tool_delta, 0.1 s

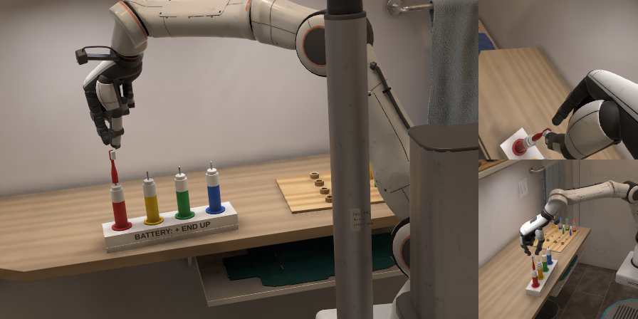R -308 389 1395, -1 100 1, -61 -2 80, 5, tips 21 47 177, 22 85 178, 9 62 105, -14 57 94, -30 56 84. Camera 639, -3 31 95, 100 8 0

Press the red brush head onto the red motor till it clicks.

R500502502500500500495t500504500i501494500m500500500r500500501l500500500
